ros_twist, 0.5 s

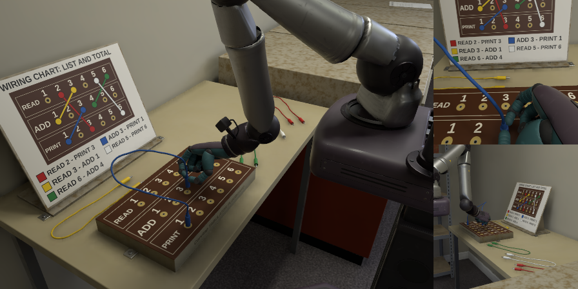R 432 175 73, 19 61 -77, 96 -28 2, 1, tips 18 35 107, 19 58 108, 7 45 63, -10 44 56, -22 42 50. Base. Camera 4 734 612, 44 -73 -52, -85 -52 0

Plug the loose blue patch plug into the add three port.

twist: {linear: {x: 0.000, y: -0.001, z: -0.014}, angular: {x: 0.00, y: 0.00, z: 0.00}}
gripper: {position: 0.000}
thumb: {thumb_x: 0.000, thumb_y: 0.000, thumb_z: 0.000}
index: {index_x: 0.000, index_y: 0.000, index_z: 0.000}
middle: {middle_x: 0.000, middle_y: 0.000, middle_z: 0.000}
ring: {ring_x: 0.000, ring_y: 0.000, ring_z: 0.000}
little: {little_x: 0.000, little_y: 0.000, little_z: 0.000}
cmd_vel: {linear: {x: 0.000, y: 0.000}, angular: {z: 0.000}}
